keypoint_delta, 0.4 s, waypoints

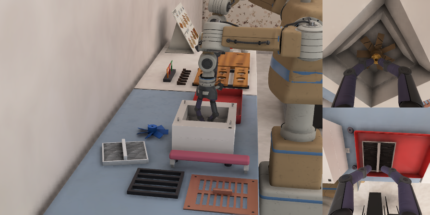R 230 622 2067, 0 100 0, 16 0 99, 22, tips 0 -20 146, 0 19 146. L 170 710 1773, 0 100 0, 70 0 -71, 8, tips 0 12 143, 0 -13 146. Base. Camera 1576, 0 35 94, 100 0 0

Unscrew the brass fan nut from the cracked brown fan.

R501500499499499496501499505t500499500i500500500 L501493499502499497496499504t500504503i500498501 B500500500
